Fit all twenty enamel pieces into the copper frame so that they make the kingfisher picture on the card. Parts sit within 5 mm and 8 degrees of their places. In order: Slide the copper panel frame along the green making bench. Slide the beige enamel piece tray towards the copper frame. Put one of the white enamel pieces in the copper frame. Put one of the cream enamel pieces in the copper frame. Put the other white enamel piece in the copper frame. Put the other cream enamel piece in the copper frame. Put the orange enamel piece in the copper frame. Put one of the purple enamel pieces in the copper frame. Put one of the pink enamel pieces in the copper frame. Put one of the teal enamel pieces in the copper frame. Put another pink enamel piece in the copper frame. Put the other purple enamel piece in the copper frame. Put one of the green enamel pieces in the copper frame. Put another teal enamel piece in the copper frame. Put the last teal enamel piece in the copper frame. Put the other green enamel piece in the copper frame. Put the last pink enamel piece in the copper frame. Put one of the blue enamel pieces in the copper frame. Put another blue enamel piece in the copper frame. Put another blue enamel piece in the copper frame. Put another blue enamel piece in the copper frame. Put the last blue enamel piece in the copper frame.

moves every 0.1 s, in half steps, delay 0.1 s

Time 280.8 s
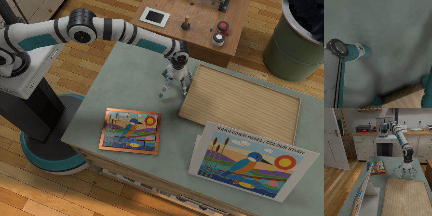C565 R529775417499600500593501464128t500466647i612464629m553576645r447572647l388464629e434680411

R530496486m500499501r499500500
R516496491m500494503
R500496498m500491504
R485492505t500501500m500490503r499502499
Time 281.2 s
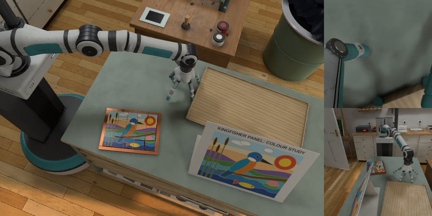C565 R535775415499600500593501464126t500466647i612464629m553574647r447571647l388464629e435689410

R466472513m500497501
R453454516m500503499
R465464510m500505498
R485486501t500499500m500504498
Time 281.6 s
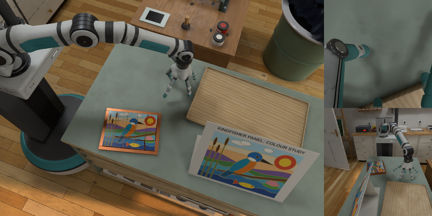C565 R529769417500600500593500464125t500466647i612464629m553569648r447573646l388464629e432673411

Rr501500500
hold
hold
hold
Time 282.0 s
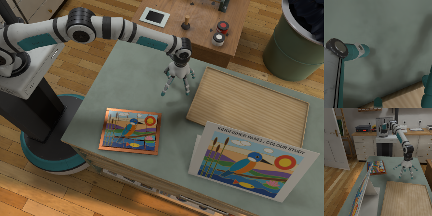C565 R527768417500600500593500464127t500466647i612464629m553573647r447573646l388464629e431671411

R496496499
R494496501
hold
R496496499
hold
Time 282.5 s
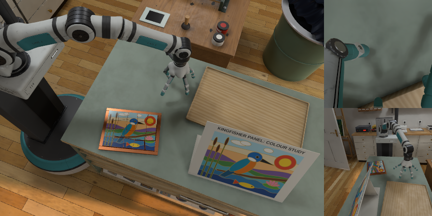C565 R527768417500600500593500464127t500465647i612464629m553573647r447573646l388464629e431670411

hold
Rm499499500r500499500
Rm492489504r508489504
Rr508489504
Rm492489504r508489504
Rm492489503r508489503
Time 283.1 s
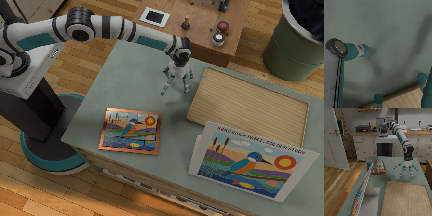C565 R527768417500600500593500464112t500465647i612464629m547564650r454564650l388464629e431670411

Rm492489502r508489502
Rm492489502r508489502
Rm492489501r508489501
Rm492489501r508489501
